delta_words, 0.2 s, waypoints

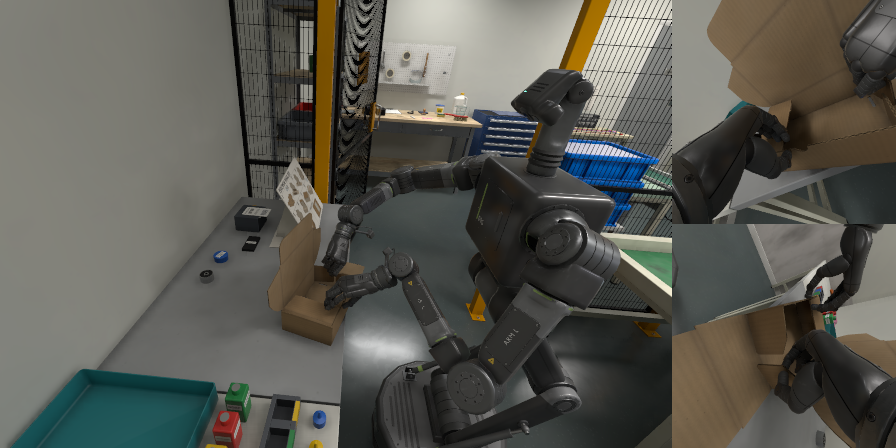R 9 675 833, -47 88 -4, 9 0 -100, 0, tips 17 36 106, 19 50 108, 7 45 63, -10 43 56, -22 42 51. L 49 644 656, -30 95 0, 95 30 1, 18, tips 12 -36 121, 20 -64 123, 4 -73 124, -12 -89 122, -28 -91 109. Base. Camera 1523, 3 49 87, 100 -5 0

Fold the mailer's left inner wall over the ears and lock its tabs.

R right 1 down 2 ccw 1 open 1t500513494i504484486m500499501r500500500l501499501 L right 4 down 10 away 1 tipright 7 close 5t503501501i500501500m500507500r500517500l501517501 B500501500
